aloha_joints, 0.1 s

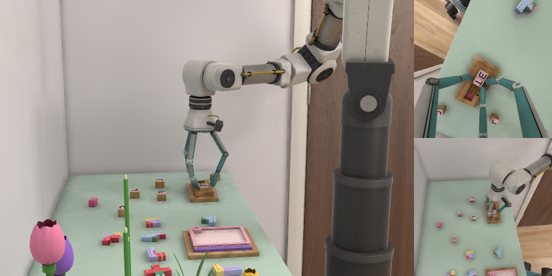R joints 17 48 -50 119 41 -90 35, 413 -245 39, 3 -2 -100, 95 32 2, 31, tips 0 -38 199, 11 7 199, -12 7 200. Torso joints 518. Base. Camera 71 1223 466, 21 -96 -20, -98 -21 0
[0.303, 0.841, -0.875, 2.082, 0.715, -1.570, 0.617, 0.18, 0.000, -0.038, 0.199, 0.011, 0.007, 0.199, -0.012, 0.007, 0.200, 0.518, 0.000, 0.000, 0.000]

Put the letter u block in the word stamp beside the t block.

[0.326, 0.842, -0.869, 2.108, 0.735, -1.607, 0.617, 0.17, 0.000, -0.038, 0.199, 0.012, 0.007, 0.199, -0.012, 0.007, 0.200, 0.518, 0.000, 0.000, 0.000]
